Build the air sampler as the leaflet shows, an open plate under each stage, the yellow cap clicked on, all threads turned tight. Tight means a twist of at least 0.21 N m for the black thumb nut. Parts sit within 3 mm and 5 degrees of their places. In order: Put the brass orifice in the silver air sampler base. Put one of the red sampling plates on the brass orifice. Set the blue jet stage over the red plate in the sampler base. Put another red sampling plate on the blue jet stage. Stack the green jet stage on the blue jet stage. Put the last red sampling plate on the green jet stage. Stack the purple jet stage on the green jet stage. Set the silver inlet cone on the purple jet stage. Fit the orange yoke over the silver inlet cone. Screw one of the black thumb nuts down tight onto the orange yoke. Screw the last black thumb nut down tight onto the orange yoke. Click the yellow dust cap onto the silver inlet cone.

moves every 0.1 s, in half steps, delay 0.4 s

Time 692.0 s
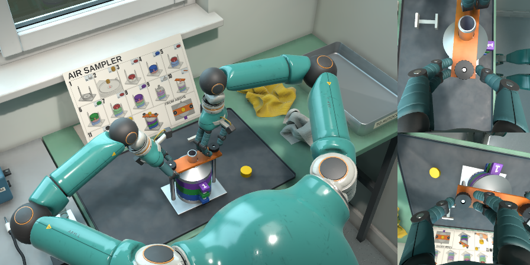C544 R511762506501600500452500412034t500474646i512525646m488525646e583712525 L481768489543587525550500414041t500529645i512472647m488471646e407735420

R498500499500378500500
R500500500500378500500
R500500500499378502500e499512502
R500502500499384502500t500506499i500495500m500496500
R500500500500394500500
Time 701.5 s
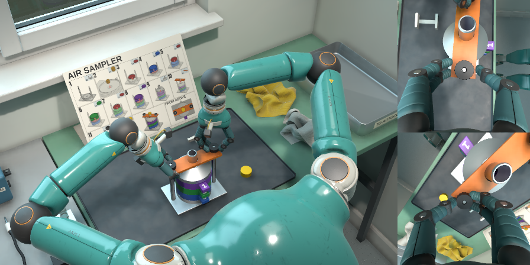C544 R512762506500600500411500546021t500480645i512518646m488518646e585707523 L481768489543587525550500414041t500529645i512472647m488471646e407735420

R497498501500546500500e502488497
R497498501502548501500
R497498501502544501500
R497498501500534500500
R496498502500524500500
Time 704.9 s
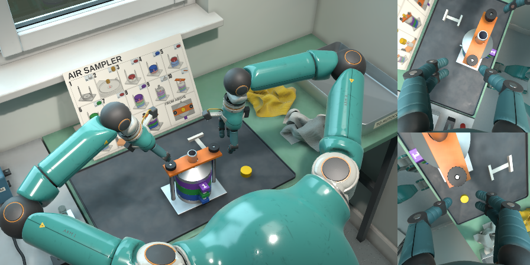C544 R526765512492599509487490599044t500469645i512530647m488530647e606706519 L468750487529588537580500440057t500538646i512464647m488464647e404722411

R511570504 L421512492497464501500e493490454
R504550500 L423512492497464501500
R500532500 L430510493496468502500
R498518499 L445510495497476501500
R500510500 L463506496499484502500
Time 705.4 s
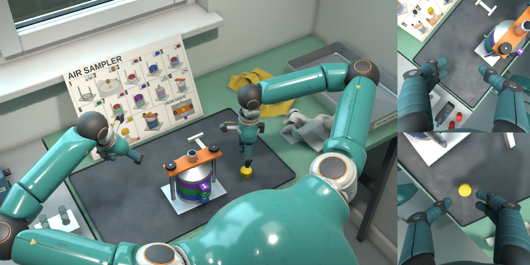C544 R537787516500600500500500600044t500469645i512530647m488530647e610714519 L446753485514590542595499469057t500538646i512464647m488464647e401720398

L479504497
R500502500 L494500499500496500500
hold
hold
hold
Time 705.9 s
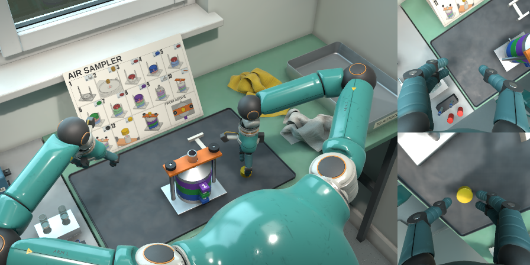C544 R537793516500600500500500600044t500469645i512530647m488530647e609716520 L431756483504591542600500491057t500538646i512464647m488464647e400720392

R500512500
R500524500t500504500i500495500m500496500
R499530502t500505500m500495500
R499524502t500505500i500494500m500495500
R502514501t500505500i500494500m500495500
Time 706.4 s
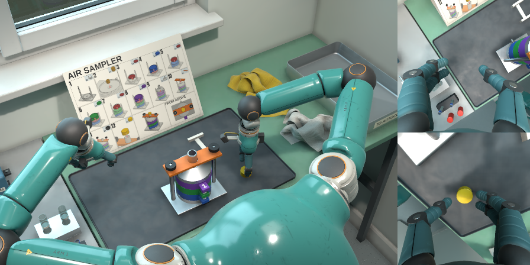C544 R537795516500600500500500600044t500469645i512530647m488530647e609716520 L431756483504591542600500492057t500538646i512464647m488464647e400720392

Rt500505500i500494500m500495500
R500500500t500505500i500494500m500495500
Rt500499500i500499500m500495500
Rt500510497i500492497m500493498
Rt500521492i500484494m500486495
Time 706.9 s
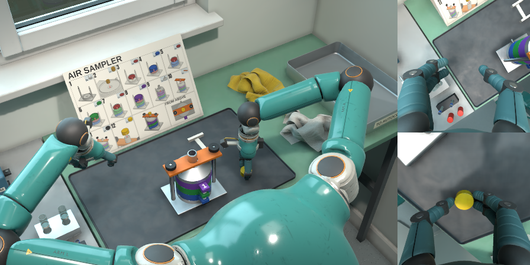C544 R537799517500600500500500600031t500475646i512523647m488524647e608718521 L431756483504591542600500492057t500538646i512464647m488464647e400720392

Rt500530487i500479492m500480492
Rt500528487
Ri500478492m500479492
hold
hold
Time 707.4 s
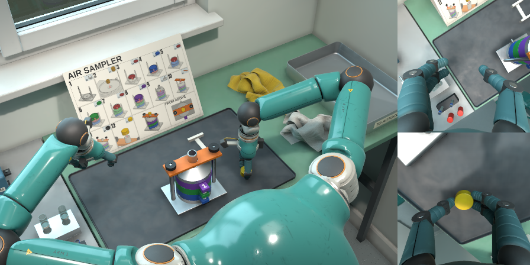C544 R537799517500600500500500600027t500477645i512521646m488521646e608718521 L431756483504591542600500492057t500538646i512464647m488464647e400720392

R500478500
R500452500
R497424501
R496408500
R492400498
